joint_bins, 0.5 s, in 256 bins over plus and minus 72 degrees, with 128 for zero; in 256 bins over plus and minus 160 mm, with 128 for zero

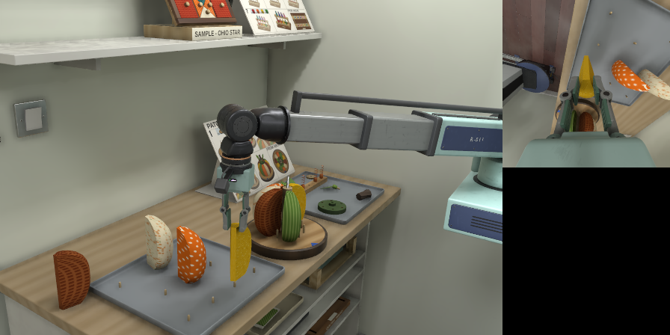R joints -56 97 171 170 0 -96 -55, 500 658 200, 0 0 -100, 94 35 0, 24. Torso joints 666. Base. Camera -81 1462 661, 53 -79 -32, -82 -56 2

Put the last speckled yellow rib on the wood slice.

133 129 115 115 128 126 203 1 128 128 128 128
